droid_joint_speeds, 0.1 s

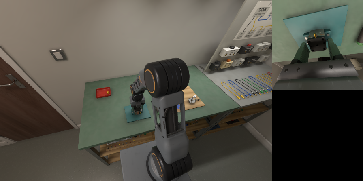R joints -4 22 124 0 34 5, 429 28 79, -1 0 -100, -1 -100 0, 56. Torso joints 567. Base. Head -15 47. Camera 17 146 714, 66 -18 -73, -26 -97 0

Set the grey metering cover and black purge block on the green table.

[-0.01, 0.10, 0.01, 0.00, -0.10, 0.01, 0.40, 0.000, 0.000, 0.000, 0.00, 0.00, 0.00]
